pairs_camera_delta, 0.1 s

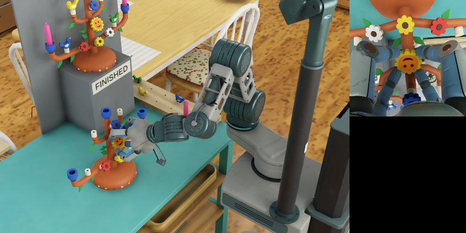R -175 79 1614, -69 17 70, -71 -31 -63, 43, tips 0 -31 158, 32 0 157, 0 32 158, -30 0 157. Base. Camera 2072, -1 -79 -62

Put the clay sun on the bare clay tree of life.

position x=-1 y=+0 z=+1 grip=+6 thumb thumb_x=+0 thumb_y=-4 thumb_z=+0 index index_x=+4 index_y=+0 index_z=+0 middle middle_x=+0 middle_y=+4 middle_z=+0 ring ring_x=-4 ring_y=+0 ring_z=+0 | base forward=+0 left=+0 turn_left=+0.0
